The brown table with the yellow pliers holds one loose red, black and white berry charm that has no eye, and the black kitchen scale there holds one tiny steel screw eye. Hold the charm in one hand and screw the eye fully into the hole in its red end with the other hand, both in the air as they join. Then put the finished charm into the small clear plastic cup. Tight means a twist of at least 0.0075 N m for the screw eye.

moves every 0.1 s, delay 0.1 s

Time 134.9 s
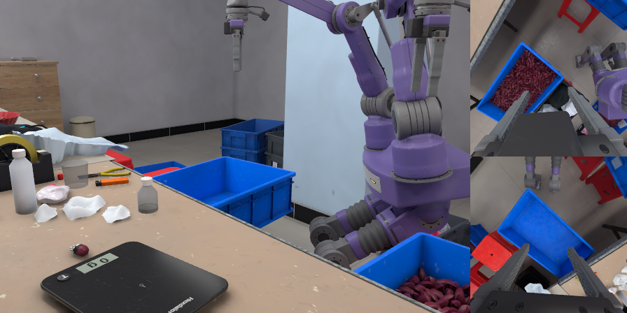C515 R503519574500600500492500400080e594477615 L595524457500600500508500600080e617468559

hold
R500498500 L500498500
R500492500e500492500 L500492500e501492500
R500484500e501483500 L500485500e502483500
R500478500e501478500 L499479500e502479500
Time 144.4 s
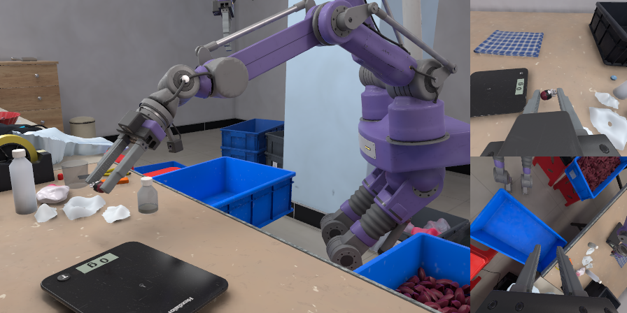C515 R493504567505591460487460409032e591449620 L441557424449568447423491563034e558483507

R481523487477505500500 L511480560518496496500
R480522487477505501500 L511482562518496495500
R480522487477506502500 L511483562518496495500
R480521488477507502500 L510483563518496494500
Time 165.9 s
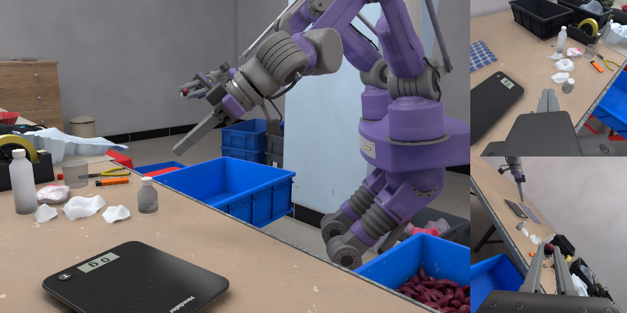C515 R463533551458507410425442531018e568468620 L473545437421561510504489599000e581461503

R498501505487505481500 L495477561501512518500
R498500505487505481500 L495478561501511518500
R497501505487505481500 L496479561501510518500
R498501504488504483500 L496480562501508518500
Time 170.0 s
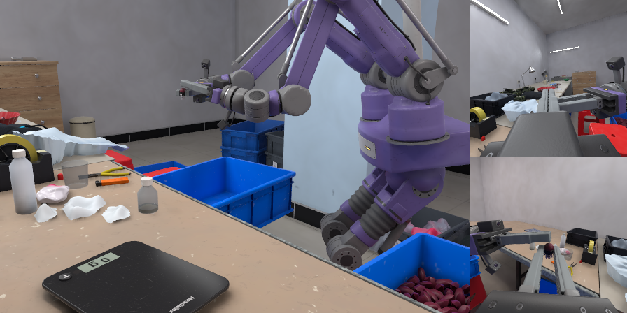C515 R462534554470500404405498530018e562476623 L462526556416480551552500585000e567462534

L500497500
L501497500
R500501500
L500499500
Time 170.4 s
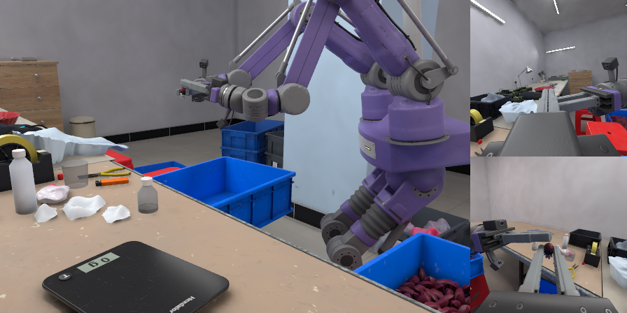C515 R462533554472499404404499528018e562476623 L462526556417480551552500585000e567461534

hold
hold
L500500500
L500501500501500500513
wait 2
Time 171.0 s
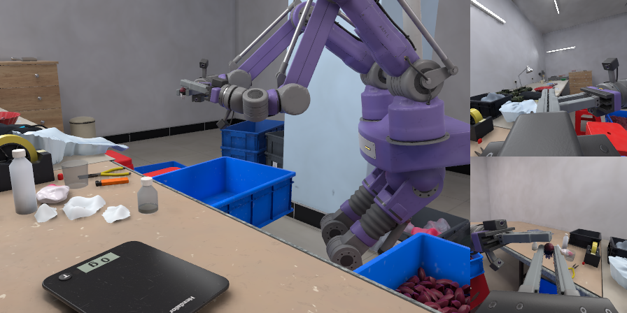C515 R462534554471500404404498529018e562476623 L462526556417480551552500585013e567461534

hold
L500500500498500498500
L498501501492500488500
L498501501487499478500
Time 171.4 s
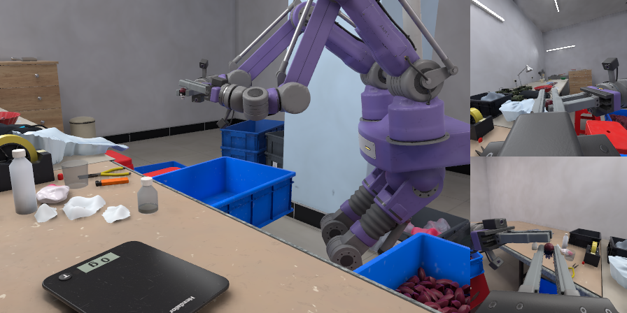C515 R462534554471500404404499529018e562476623 L461526556415495552552500585013e571457534

L500501501487494475500
L500501501488488476500
L499501500490486479500
L499501499493487483500
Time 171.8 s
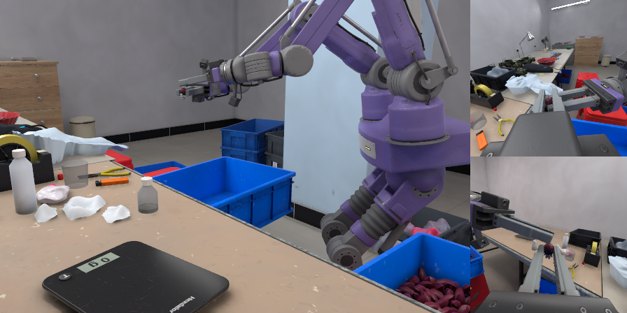C515 R462534554471500404404498529018e562476623 L461527556412529538540499592013e592445539

L500501499495488486500
L500501499495488486500
L500501499496487486500
L499501499497486485500
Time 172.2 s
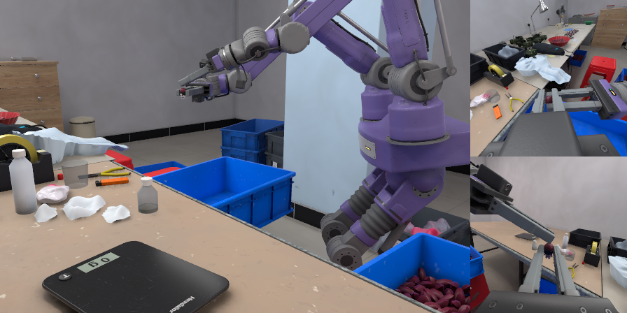C515 R462534554471500404404498529018e562476623 L461527556415549520522499597013e600442541

L499501498498485483500
L500501498498484483500
L500502498499481481500
L500502498501475475500
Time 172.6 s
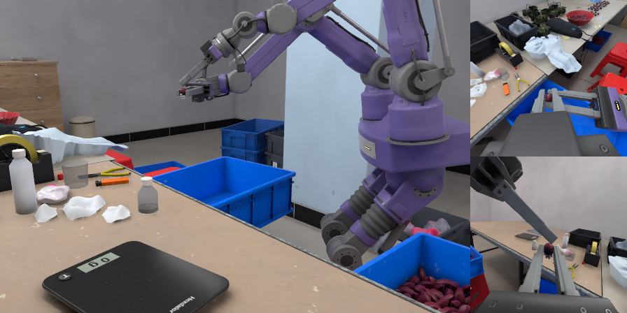C515 R462534554471500404404498529018e562476623 L461527556429571499498499600013e599442543

L501501498505470470500
L501501499508467470500
L502501500512467471500
L502501500516466473500
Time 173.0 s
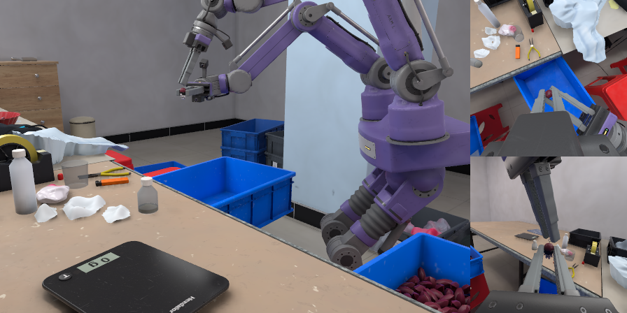C515 R462534554471500404404499529018e562476623 L462527555472595485451499587013e580451547

L502501500516464479500
L501501501514462486500
L501501501510460493500
R501500500 L501501500505457498500
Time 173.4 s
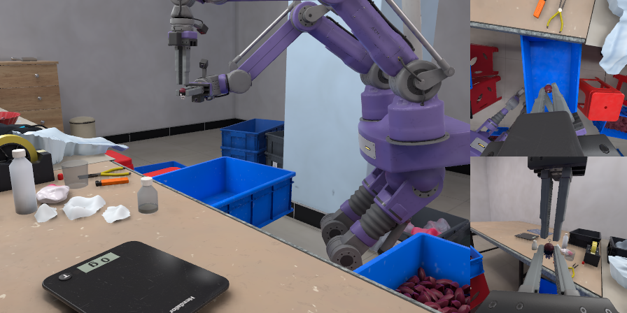C515 R462534554471500404404499529018e562476623 L462528556499600499411500546013e566462546

L501501500501456500500
L500501500500457500500
L499501500500458500500
L500501500500459500500
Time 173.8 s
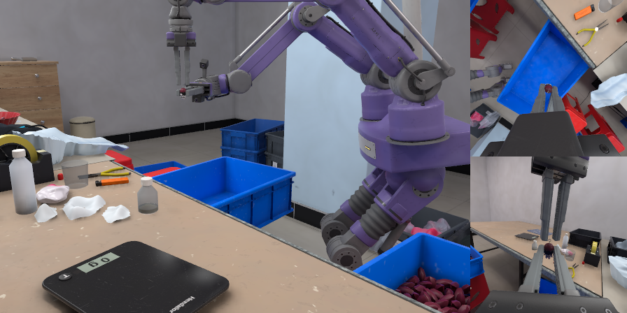C515 R462534554471500404404498529018e562476623 L462528556500600500402500482013e566463545

L500501500500460500500
L500501500500461500500
L500501500500463500500
L500501500500466500500
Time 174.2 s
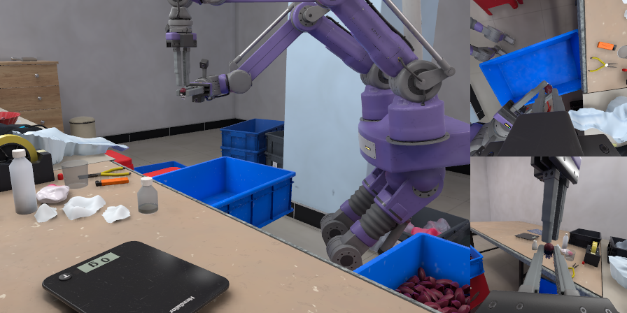C515 R462534554471500404404498529018e562476623 L462529556500600500428500430013e566463545

L500501500500473500500
L500500500500486500500
L500500500
hold
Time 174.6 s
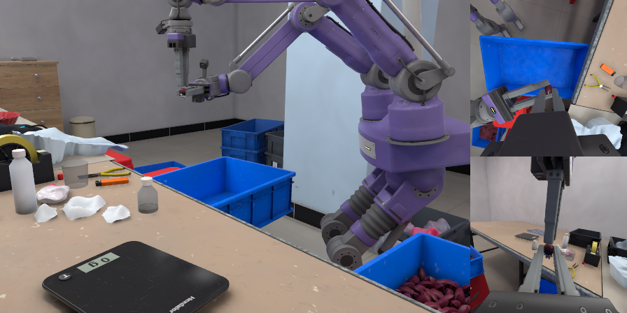C515 R462534554471500404404498529018e562476623 L462529556500600500448500415013e566463545

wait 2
L501500500500500500487
hold
L500500500
hold
